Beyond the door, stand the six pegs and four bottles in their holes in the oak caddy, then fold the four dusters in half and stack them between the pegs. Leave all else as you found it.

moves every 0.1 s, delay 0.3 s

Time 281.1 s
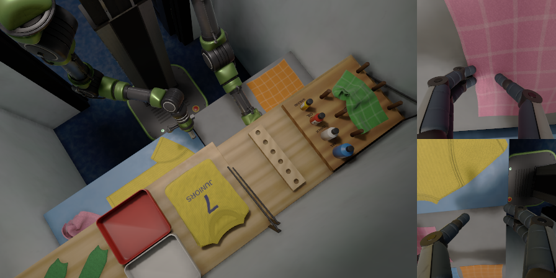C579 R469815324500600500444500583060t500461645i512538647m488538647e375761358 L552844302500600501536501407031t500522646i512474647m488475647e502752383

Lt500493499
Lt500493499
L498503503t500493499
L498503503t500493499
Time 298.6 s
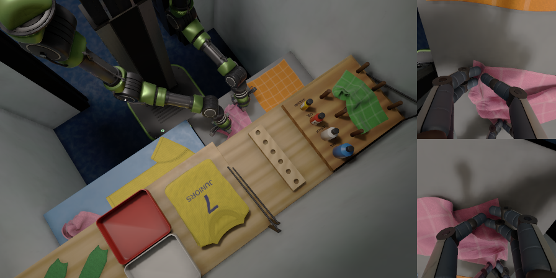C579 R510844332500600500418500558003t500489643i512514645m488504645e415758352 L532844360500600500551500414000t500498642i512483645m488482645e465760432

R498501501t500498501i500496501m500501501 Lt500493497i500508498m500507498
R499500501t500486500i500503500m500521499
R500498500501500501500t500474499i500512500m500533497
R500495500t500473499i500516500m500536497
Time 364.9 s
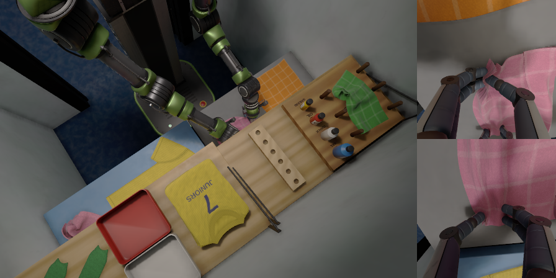C579 R506844326500600500554500416027t500491645i512534646m488535646e446748343 L544845347500600500534500406000t500506641i512493644m488493644e489762429

Rt500502499i500499500m500499500
Rt500509495i500492499m500492499
Rt500516490i500485497m500485497
Rt500518489i500482496m500482497
Rt500512493
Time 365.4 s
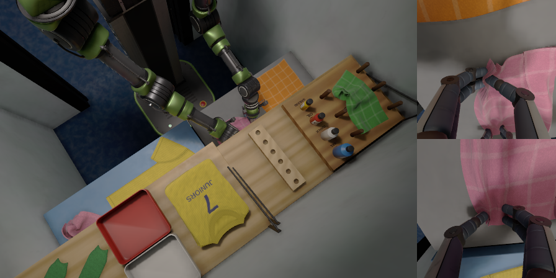C579 R505844326500600500554500416023t500495645i512534647m488535646e446748343 L544845347500600500534500406000t500506641i512493644m488493644e489762429

Rt500508497i500489498m500489498
Ri500490498m500489498
Rt500508497i500489498
Rt500508496i500488497m500488497
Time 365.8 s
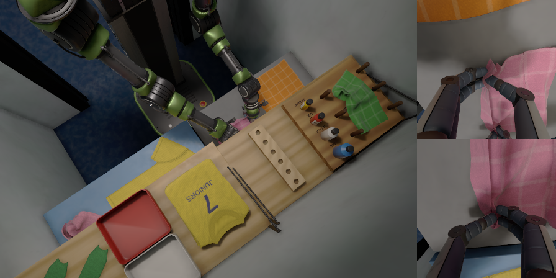C579 R506844326500600500554500416000t500509638i512523645m488525645e446748343 L544845347500600500534500406000t500506641i512493644m488493644e489762430

Rm500487497
Ri500487496
L500502500
hold
hold
Rm500486496
hold
hold
R498504501
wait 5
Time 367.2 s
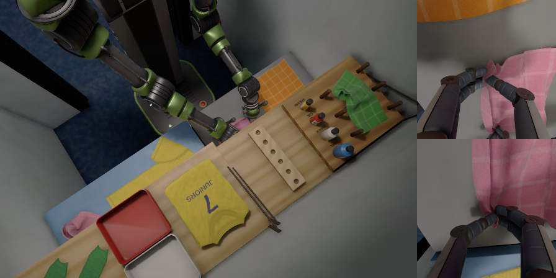C579 R506844326500600500554500416000t500510639i512523645m488525645e446747343 L544845347500600500534500406000t500506641i512493644m488493644e489762429

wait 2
R496501502498500499500 L499497502
R495496503496499497500 L498492504499500499500
R492490504492499494500 L497483506497499498500
R490483505490500492500 L496475507496499497500
R490477504489500490500m500488497 L496469507496499497500
R491473502490500489500i500492498 L498467505496499497500
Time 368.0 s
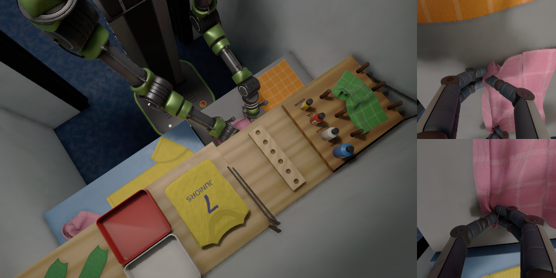C579 R505843326503600496555495416000t500511639i512519644m488522645e441751346 L544843347501600499534499406000t500506641i512493644m488493644e488762431

R493471500492500489500 L500466503496499497500
R494470498493500489500m500488496 L500465501496500498500
R494469497494500489500 L501464500496500498500m500509496
R494469497494499489500 L501464500496500497500
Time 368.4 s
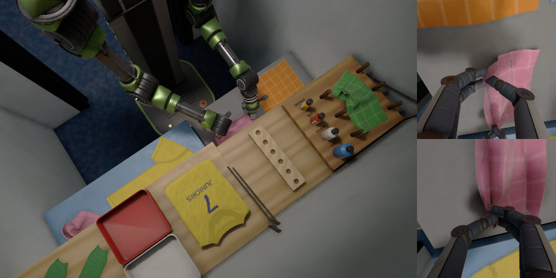C579 R503835327515598485553479418000t500511639i512517644m488521646e426758353 L543833349504600494535493407000t500506641i512493644m488493644e484761437

R494469497494499489500 L501464501496500497500
R494469498494500489500i500492497 L501463501496500497500
R495470497494500489500 L501463501497500498500
R496470496494500490500 L501463499497500498500
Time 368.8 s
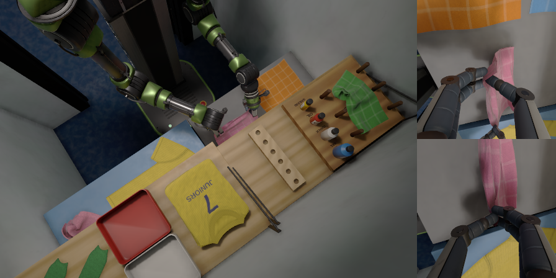C579 R502825326527594479550467420000t500511638i512517644m488521646e416760357 L543821349507599489535487407000t500506641i512493644m488493644e481761440

R499469495495500490500 L502464498498500498500
R500469495495500491500 L503464497
R501469495496500492500 L504464496499500499500
R501469495496500492500 L504464495499500499500
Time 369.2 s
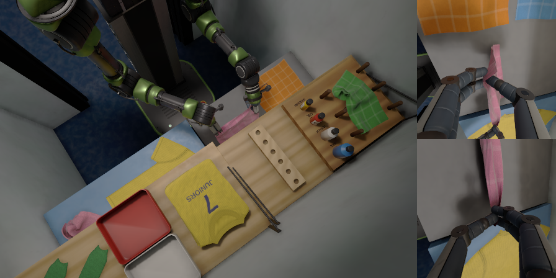C579 R502814324539588473546457423000t500511638i512517644m488521646e409762360 L543809348510599486535483408000t500506641i512493644m488493644e480760441

R501468494496500492500 L504464495498500499500
R501469494496500492500 L504465496
R501474495496500493500 L503469497499500499500
R500480496497500494500 L503475497
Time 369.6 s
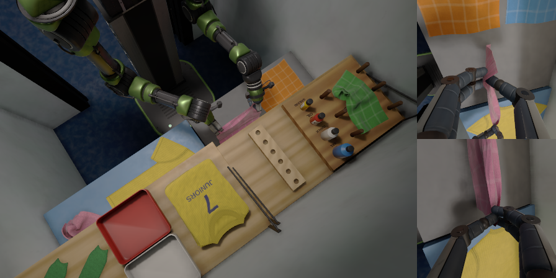C579 R503804323547583470542449425000t500511638i512517644m488521646e406762361 L545798347511598484535482408000t500506641i512493644m488493644e481761440

R500487498 L502484498
hold
hold
R498500500
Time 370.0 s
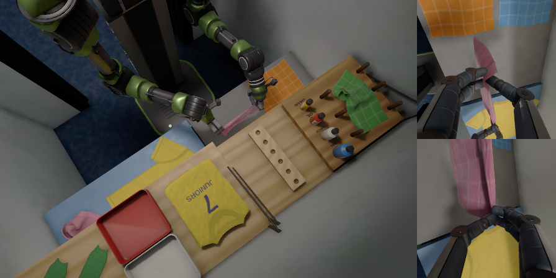C579 R504796321553578467538443427000t500511638i512517644m488521646e404762362 L545789346512598483535480408000t500506641i512493644m488493644e483761437

hold
hold
hold
hold
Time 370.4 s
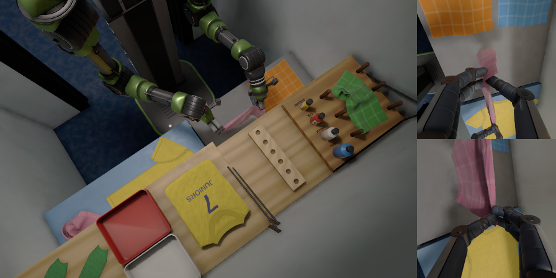C579 R504796321553578467538443427000t500511638i512517644m488521646e404762362 L546788346512598484535480408000t500506641i512493644m488493644e483761437

hold
hold
hold
hold
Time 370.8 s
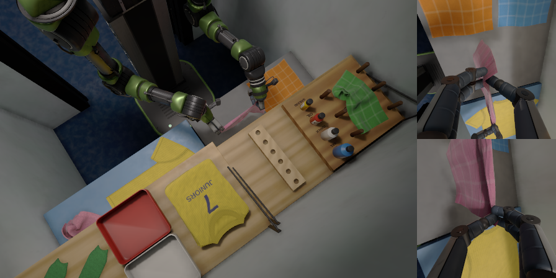C579 R504796321554578467538443427000t500511638i512517644m488521646e404762362 L546788345512598484535480408000t500506641i512493644m488493644e483761437

hold
hold
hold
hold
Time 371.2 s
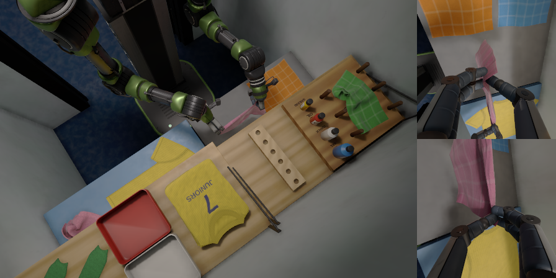C579 R504796321554578467538443427000t500511638i512517644m488521646e404762362 L546788345512598484535480408000t500506641i512493644m488493644e483761437

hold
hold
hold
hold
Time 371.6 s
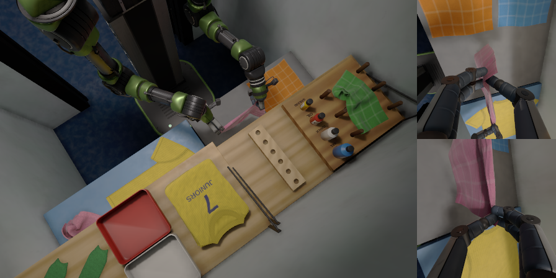C579 R504796321554578467538443427000t500511638i512517644m488521646e404762362 L546788345512598484535480408000t500506641i512493644m488493644e483761437

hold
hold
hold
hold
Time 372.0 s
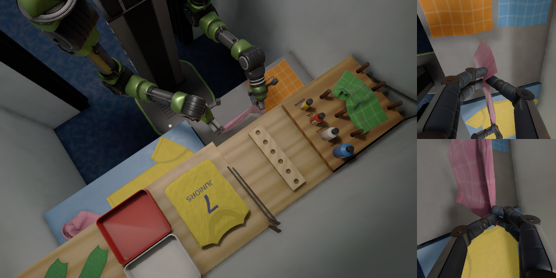C579 R504796321554578467538443427000t500511638i512517644m488521646e404762362 L546788345512598484535480408000t500506641i512493644m488493644e483761437

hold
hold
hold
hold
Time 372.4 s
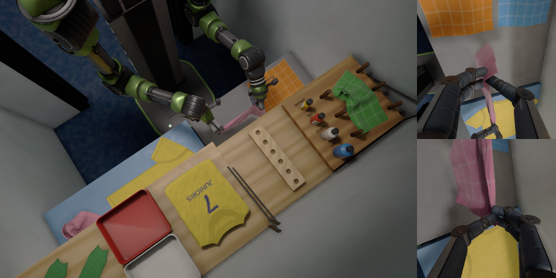C579 R504796321554578467538443427000t500511638i512517644m488521646e404762362 L546788345512598484535480408000t500506641i512493644m488493644e483761437

R499505501500501501500 L499504501
R499510503500501503500 L498510502
R497516508501502504500 L495516506502501501500
R494519512502501506500 L492520511503501502500
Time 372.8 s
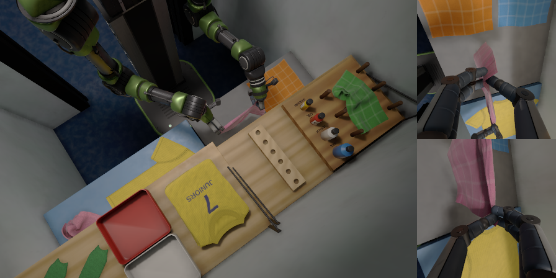C579 R504796321553578467538443427000t500511638i512517644m488521646e404762362 L546789345512598483535480408000t500506641i512493644m488493644e483761437

R490520517503501506500 L488521516504500503500
R487520520504500507500 L486521519504500503500
R485519521505501507500 L485521521504500503500
R485520521505500507500 L486521521504500503500
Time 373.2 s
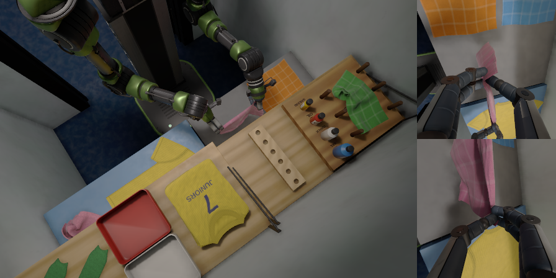C579 R503802324549581468540447426000t500511638i512517644m488521646e404762362 L543795348510599486534484408000t500506641i512493644m488493644e481761440

R485520520504500507500 L486522520
R486520520504500507500 L487522519503500502500
R486520519504500507500 L486523520
R486520520504500507500 L487522520502500501500
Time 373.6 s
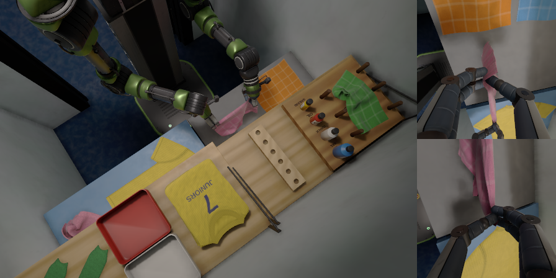C579 R498808331542586472544454423000t500511638i512516644m488521646e402762363 L539802355507599490535489407000t500506641i512493644m488493644e477759445

R486520519504500506500 L486522520502500502500
R486520519504501506500 L486522519502500502500
R487521519504501507500 L486523519502500502500
R487520519504501507500 L487523520502500501500
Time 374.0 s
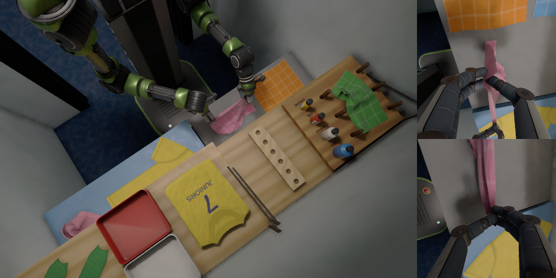C579 R493815338535590475547460421000t500511638i512516644m488521646e400762364 L534809361505600493535492407000t500506641i512493644m488493644e473757450

R487520519504500507500 L487522520503500501500
R486520520504500507500 L487522520
R486521520504500507500 L487522519502500502500
R486521519504500507500 L487523519502500502500
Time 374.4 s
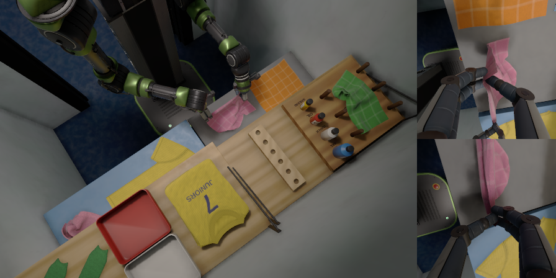C579 R489822344528594479549468419000t500511638i512516644m488521646e399762364 L530817367503600496535495407000t500506641i512493644m488493644e470755455

R486521519504500507500 L487523519502500502500
R487520518504500507500 L487523519502500501500
R487519518504500507500 L487523519
R487519518504500507500 L488523519501500500500
